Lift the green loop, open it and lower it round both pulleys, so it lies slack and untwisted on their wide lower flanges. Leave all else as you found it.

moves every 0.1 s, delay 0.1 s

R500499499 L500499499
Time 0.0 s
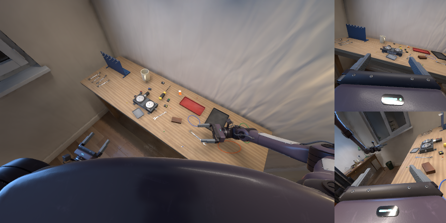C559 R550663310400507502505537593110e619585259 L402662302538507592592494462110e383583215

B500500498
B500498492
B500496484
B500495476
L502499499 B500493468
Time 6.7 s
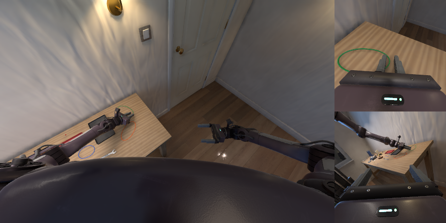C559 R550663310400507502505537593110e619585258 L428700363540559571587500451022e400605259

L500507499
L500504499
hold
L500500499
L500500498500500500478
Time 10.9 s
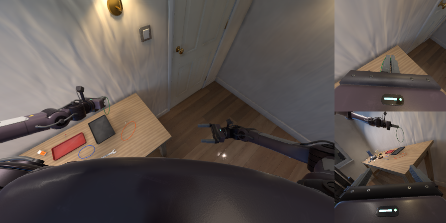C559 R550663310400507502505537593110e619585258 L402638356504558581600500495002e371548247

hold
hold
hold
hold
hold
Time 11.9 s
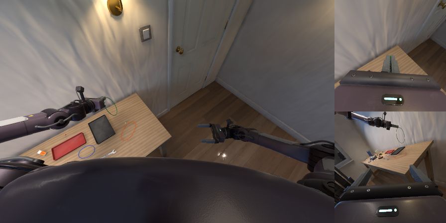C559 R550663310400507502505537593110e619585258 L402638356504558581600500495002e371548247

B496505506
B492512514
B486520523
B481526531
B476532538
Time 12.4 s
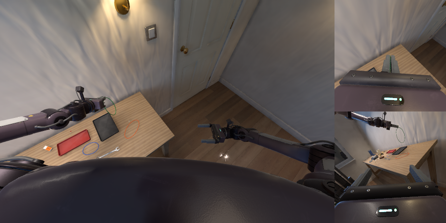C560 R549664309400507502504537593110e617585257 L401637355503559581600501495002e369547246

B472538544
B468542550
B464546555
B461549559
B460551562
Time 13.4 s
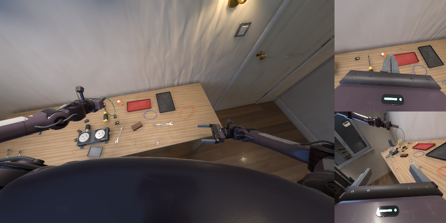C559 R550663309400507502504537593110e620585258 L402638355504558581600500495002e372547247

B462548558
B465544553
B469540548
B474535542
B478529535
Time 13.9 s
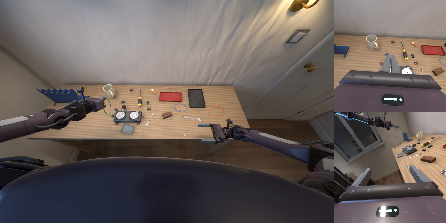C559 R551663310400507502505537593110e620585259 L403638356504558581600500495002e372548248

B483523528
B488517520
B493510512
hold
hold
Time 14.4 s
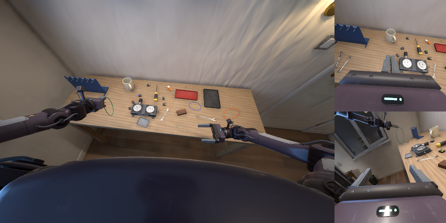C559 R551663310400507502505537593110e620586259 L403638356504558581600500495002e373548248

B500500500
hold
hold
hold
hold
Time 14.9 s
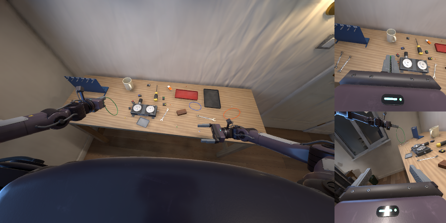C559 R550663310400507502504537593110e619585258 L402637356504558581600500495002e371548247

hold
hold
hold
hold
hold
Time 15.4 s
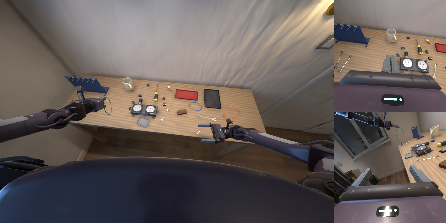C559 R550663310400507502505537593110e619585258 L402638356504558581600500495002e371548247

hold
hold
hold
hold
hold
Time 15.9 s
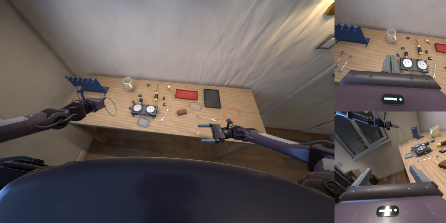C559 R550663310400507502505537593110e619585258 L402638356504558581600500495002e371548247

hold
hold
hold
hold
hold
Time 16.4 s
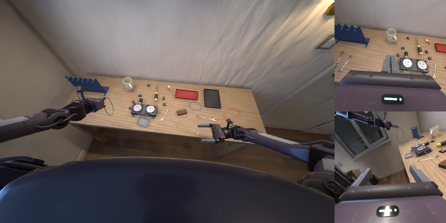C559 R550663310400507502505537593110e619585258 L402638356504558581600500495002e371548247

hold
hold
hold
hold
hold
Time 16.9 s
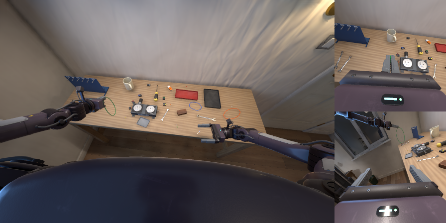C559 R550663310400507502505537593110e619585258 L402638356504558581600500495002e371548247

L504502503
L508505508501501500500
L513509515502501500500
L519513522503502500500
L523515526503502500500
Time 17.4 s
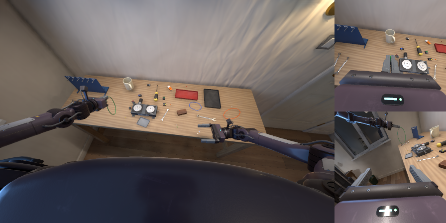C559 R550663310400507502505537593110e619585258 L405640360505557582600500494002e372559246

L525516528502502500500
L526516527502502499500
L526514524503502499500
L526511516
L525507508501501500500
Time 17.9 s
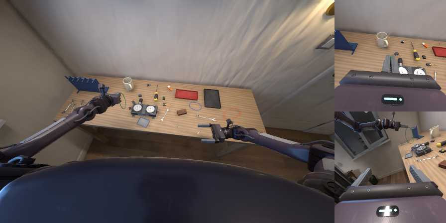C559 R550663310400507502505537593110e619585258 L419649375509553584599500490002e382587250

L524504501
L525502497501500501500
L526502495
L526503495500500502500
L528505496500500504500
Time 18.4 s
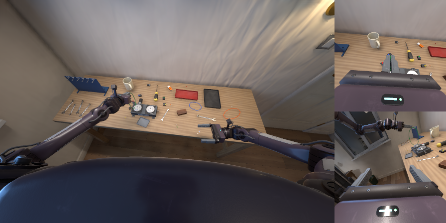C559 R550663310400507502505537593110e619585258 L433652377509552585599501489002e388595254

L531507496501500505500
L533511495501500506500
L534515494501500506500
L534519494501500507500
L533524494501500508500
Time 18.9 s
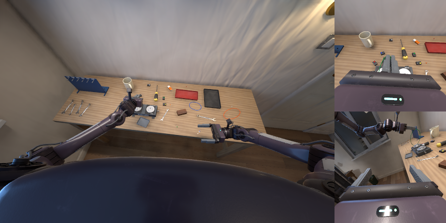C559 R550663310400507502504537593110e619585258 L450658375504552585599511489002e398603258

L530527495501500507500
L527531496501500507500
L523533496501500507500
L518533496501500506500
L513531496501500505500
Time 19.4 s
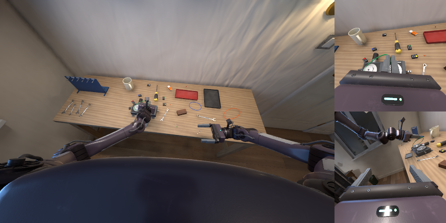C559 R550663310400507502505537593110e618585258 L466674374497551586596525489002e414612264

L510528497501500504500
L509522498
L508517497500500501500
L507512497
L505508498
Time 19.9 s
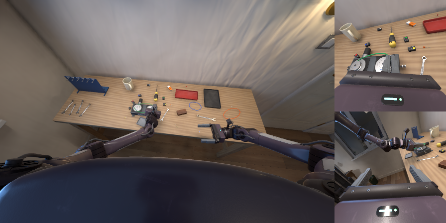C559 R550663310400507502505537593110e618585258 L473688373493549587594531489002e428616267

L502507499
L499507499
L497504499
L498502499
hold
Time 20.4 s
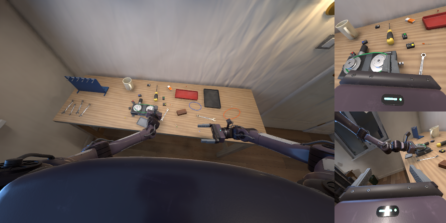C559 R550663310400507502504537593110e618585258 L474693373493549587594531489002e432617268

hold
hold
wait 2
L498499500
hold
hold
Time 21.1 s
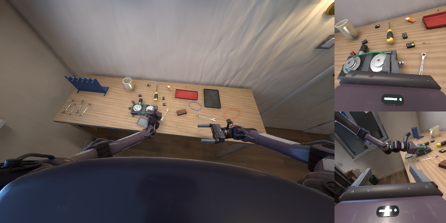C559 R550663310400507502504537593110e618585258 L474693373493549587594531489002e432617268

hold
L499499499500500500510
L499499499500500500507
hold
hold
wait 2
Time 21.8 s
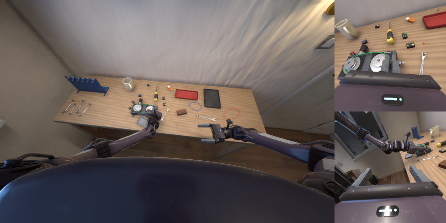C559 R550663310400507502504537593110e618585258 L474693373494550587594531489011e432617268

L498498499
L498496498
L499491498500499499514
L500486497
L499481495500500498540e488500494
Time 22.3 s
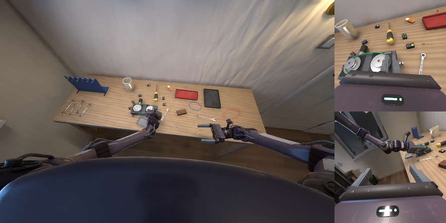C559 R550663309400507502504537593110e618585258 L474692372493550586595531490008e431616267

L496476491500500496500
L488473487500500493540
L480472483499500491535
L473473479499500490540
L469474477499500489533
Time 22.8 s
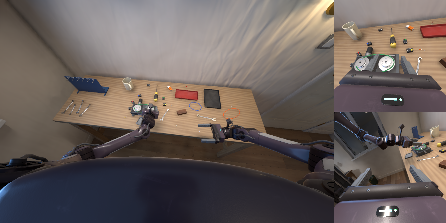C559 R550663310400507502504537593110e618585258 L469679367498551586597521490069e415614261

L468476477499500489527
L469478478499500490500
L475483482500500492500
L483488488500500495500
L491493493500500497500
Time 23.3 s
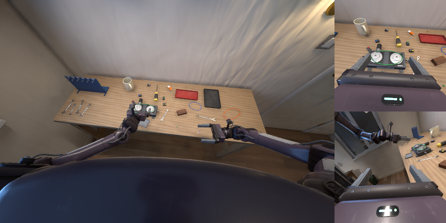C559 R550663310400507502504537593110e619585258 L454666355508552585599502489110e394602249

L497497497500500499500
hold
hold
hold
L499499499
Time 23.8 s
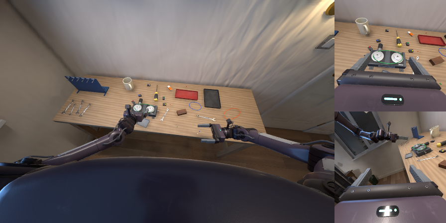C559 R550663310400507502504537593110e619585258 L452665354509552585599500489110e391599247

hold
hold
hold
hold
hold
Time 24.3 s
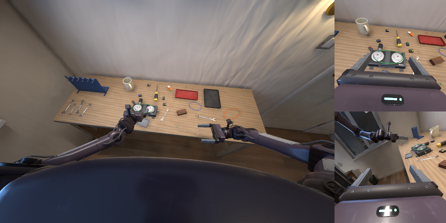C559 R550663310400507502504537593110e619585258 L452664354509552585599500489110e391599247

hold
hold
hold
hold
hold
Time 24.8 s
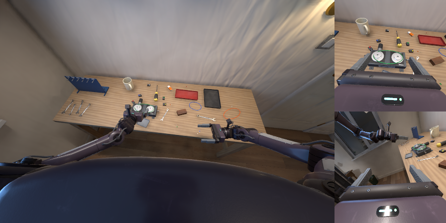C559 R550663310400507502504537593110e619585258 L452664354509552585599500489110e391599247

done
